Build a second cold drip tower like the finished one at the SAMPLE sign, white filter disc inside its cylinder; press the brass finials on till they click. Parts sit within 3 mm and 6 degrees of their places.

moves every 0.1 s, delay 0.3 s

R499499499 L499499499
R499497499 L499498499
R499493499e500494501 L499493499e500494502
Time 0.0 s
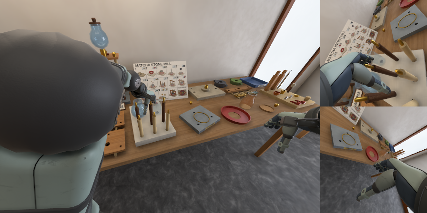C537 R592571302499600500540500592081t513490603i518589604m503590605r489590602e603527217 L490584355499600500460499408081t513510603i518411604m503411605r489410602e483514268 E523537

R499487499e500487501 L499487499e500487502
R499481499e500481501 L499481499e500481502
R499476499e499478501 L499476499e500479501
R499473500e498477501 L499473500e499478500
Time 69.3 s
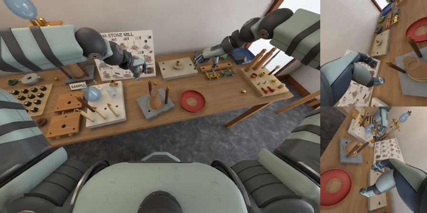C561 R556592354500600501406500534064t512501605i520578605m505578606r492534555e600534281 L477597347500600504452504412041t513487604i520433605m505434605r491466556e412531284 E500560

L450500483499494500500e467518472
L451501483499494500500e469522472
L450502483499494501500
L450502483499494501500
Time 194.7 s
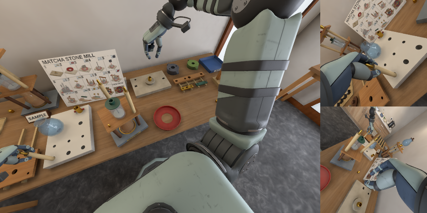C558 R495569356499600500403500474010t513523605i513555605m505536562r492534555e545514307 L369619263500600500531500405011t514465604i518439607m504443606r492466555e389570175 E468557

L519467505500504500500
L529465509500505500500
L536465512500505500500
L540466513501506500500
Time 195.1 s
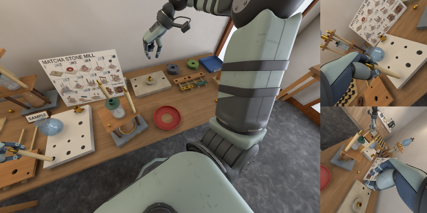C558 R495569356499600500403499474010t513523605i513555605m505536562r492534555e545514307 L370609264500600500529500404011t513464604i518439607m504443607r492466555e389566176 E468557

L542467514501506500500
L542468515501506500500
L542469515501506500500
L542471515501505500500e507471518
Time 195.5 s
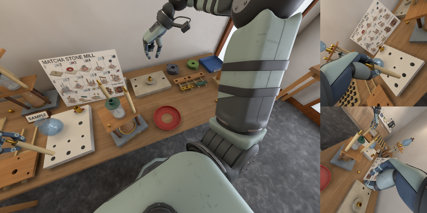C558 R495569356499600500403499474010t513523605i513555605m505536562r492534555e545514307 L384594269499600500522500402011t513464604i518439607m504443607r492466555e389555179 E468557

L543472516501505500500e508472520
L544474516500505499500e508474523
L545475516500505499500e510474524
L546477516501505500500e512473524
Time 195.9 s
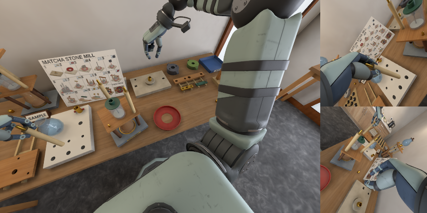C558 R495569356499600500403499474010t513523605i513555605m505536562r492534555e545514307 L402581275499600502513502401011t513464604i518439607m504443607r492466555e392542186 E468557

L547481517501505500500
L548485516501505500500
L545490516501505499500
L541495514501505499500
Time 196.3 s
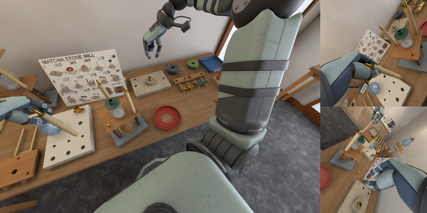C558 R495568356499600500403499474010t513523605i513555605m505536562r492534555e545514307 L421571283500600502506502400011t513464604i518439607m504443607r492466555e396530195 E468557

L532504511500504500500
L523511507501503500500
L511513503
L503512499
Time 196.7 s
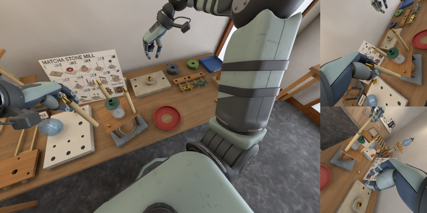C558 R495569356499600500403499474010t513523605i513555605m505536562r492534555e544514307 L442567291500600503498503400011t513464604i518439607m504443607r492466555e405519208 E468557

L500507498
hold
hold
hold
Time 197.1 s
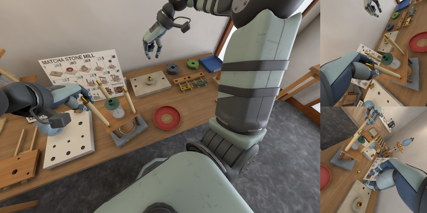C558 R495569356499600500403499474010t513523605i513555605m505536562r492534555e544514307 L446573292500600503496503400011t513464604i518439607m504443607r492466555e405519210 E468557

hold
hold
L499500498
hold
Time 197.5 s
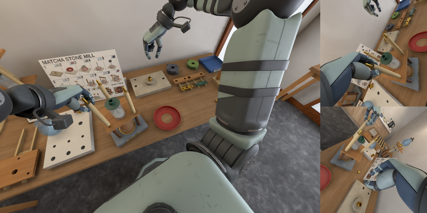C558 R495569356499600500403499474010t513523605i513555605m505536562r492534555e544514307 L446573292501600503496503400011t513464604i518439607m504443607r492466555e405519210 E468557

L499500499
L500499499
hold
hold
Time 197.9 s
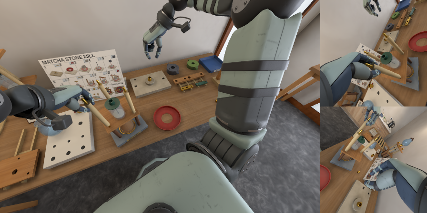C558 R495569356499600500403499474010t513523605i513555605m505536562r492534555e544514307 L446573292501600503496503400011t513464604i518439607m504443607r492466555e404519210 E468557

hold
hold
hold
hold
